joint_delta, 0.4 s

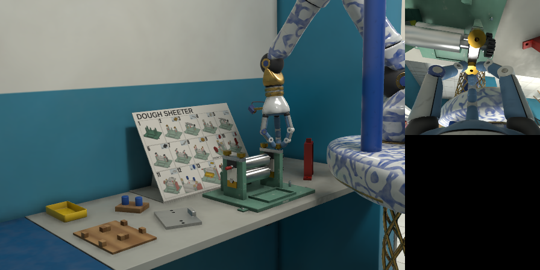R joints -73 22 -21 124 18 43 119, 243 292 156, -12 -4 -99, 17 -99 2, 18, tips 0 -18 146, 14 8 145, -15 8 146. Torso joints 589. Base. Camera -1122 774 407, 97 -17 -15, -18 -98 -3

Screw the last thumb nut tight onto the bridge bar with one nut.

R503496521502458491413504t500497501i501501500m499501500 B500500500
